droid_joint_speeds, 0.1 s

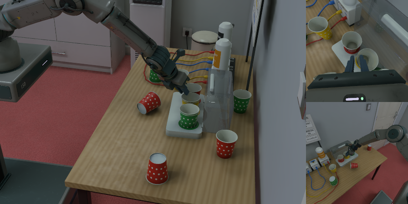R joints 13 62 20 76 27 23 92, 773 80 106, 42 42 -81, 82 -55 14, 16. Torso joints 551. Base. Camera 857 -1207 856, -13 84 -53, 99 17 2

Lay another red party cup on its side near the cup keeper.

[0.14, -0.29, -0.02, 0.19, 0.07, 0.13, 0.07, 0.59, -0.001, 0.000, 0.000, 0.00]
